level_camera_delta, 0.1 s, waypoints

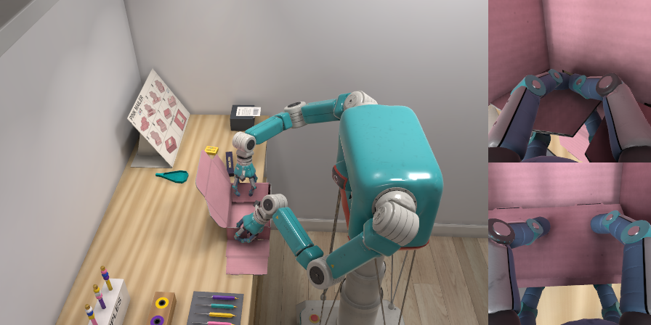R -61 1300 1384, -3 98 -21, -64 14 76, 52, tips 0 -32 123, 34 0 124, 0 33 123, -33 0 123. L -85 1326 1164, -62 79 2, 60 45 67, 1, tips 0 6 122, 7 0 122, 0 -8 122, -8 0 122. Base. Camera 2196, -3 64 77, 100 5 0

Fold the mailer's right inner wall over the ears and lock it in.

R501502503499496499491t500504501i497500499m500494500r505500500 L501512499500500498499t500475479i462500461m500537463r535500465 B500500500
